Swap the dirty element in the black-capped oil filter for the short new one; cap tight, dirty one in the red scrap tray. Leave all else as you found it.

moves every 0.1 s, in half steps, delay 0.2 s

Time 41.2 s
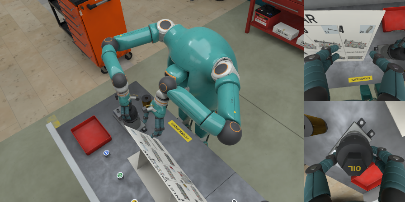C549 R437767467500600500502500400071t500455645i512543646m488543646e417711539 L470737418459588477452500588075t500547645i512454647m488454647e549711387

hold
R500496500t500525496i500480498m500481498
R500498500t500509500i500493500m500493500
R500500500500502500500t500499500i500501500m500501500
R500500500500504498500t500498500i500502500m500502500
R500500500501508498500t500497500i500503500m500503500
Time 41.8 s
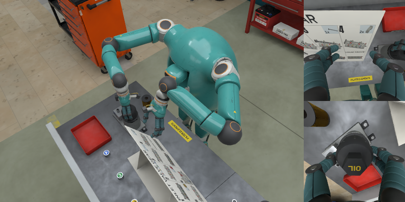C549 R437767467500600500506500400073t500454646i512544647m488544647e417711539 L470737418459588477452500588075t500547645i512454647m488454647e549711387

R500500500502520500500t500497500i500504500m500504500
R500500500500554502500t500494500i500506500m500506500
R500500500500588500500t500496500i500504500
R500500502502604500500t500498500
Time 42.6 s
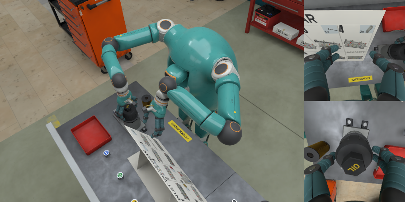C549 R437767467500600500426500433086t500448646i512551647m488551647e417711539 L470737418459588477452500588075t500547645i512454647m488454647e549711387

R500500500502608500500
R500500500502606500500
R500500500500608500500
R500500500500608502500
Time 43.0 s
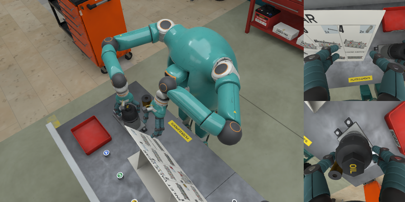C549 R437767467500600500400500508086t500448646i512551647m488551647e417711539 L470737418459588477452500588075t500547645i512454647m488454647e548711387

R500500500502606501500e501490498
R500500500502608500500
R500498500500608500500
R500500500500606500500
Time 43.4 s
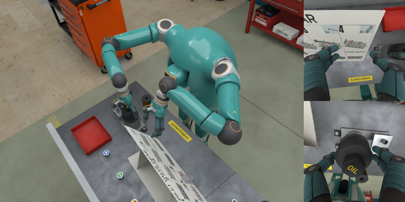C549 R437767467500600501446499584086t500448646i512551647m488551647e417709539 L470737418459588477452500588075t500547645i512454647m488454647e549711387

R500500500502606500500
R500500500502608500500
R502500500500608500500
R500500500500608500500
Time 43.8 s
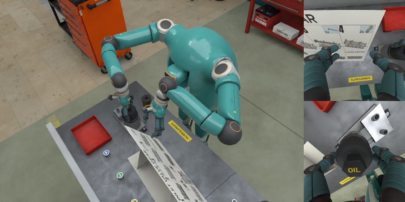C549 R437767467500600501513499599086t500448646i512551647m488551647e417709539 L470737418459588477452500588075t500547645i512454647m488454647e549711387

R500500500502608500500
R500500500502608500500
R500500500502600500500
R500498500500562500500
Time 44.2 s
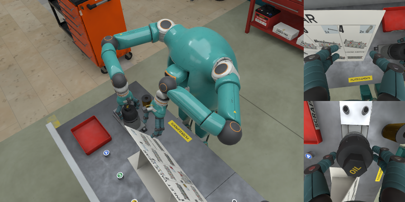C549 R437767467500600501581500558086t500448646i512551647m488551647e418708539 L470737418459588477452500588075t500547645i512454647m488454647e549711387

R500498500500522500500
hold
hold
Rt500506500i500496500m500496500
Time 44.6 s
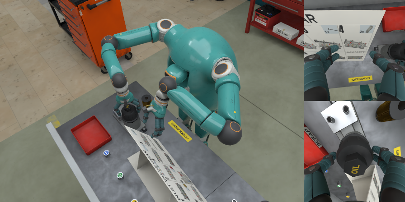C549 R437767467500600501597500524086t500448646i512551647m488551647e418708539 L470737418459588477452500588075t500547645i512454647m488454647e549711387

R500500500500498500500t500514500i500488500m500488500
R500500500500496500500
R500500500500494500500t500503500i500490500m500490500
R500500500500490500500t500507500i500494500m500492500
R500500500500478500500t500520497i500485498m500484498
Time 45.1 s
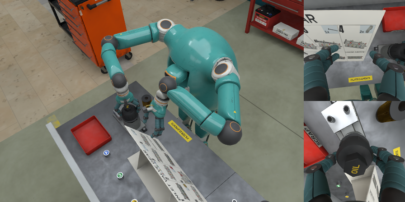C549 R437767467500600501597500526074t500454646i512545647m488545647e418708539 L470737418459588477452500588075t500547645i512454647m488454647e549711387

R498500499498440500500t500531494i500478497m500477497
R498500499498402500500
R500500500498386500500t500533492i500474495m500473495
R500500500498382500500
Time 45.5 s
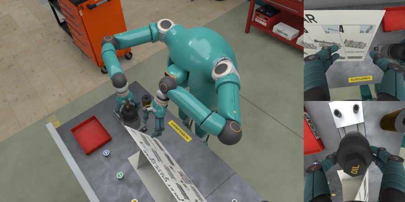C549 R437767467500600500583500556071t500455645i512543647m488544647e418708539 L470737418459588477452500588075t500547645i512454647m488454647e549711387

R500500500498382500500e500496500
R500500500498382500500
R500500500498382500500
R500500500498382500500
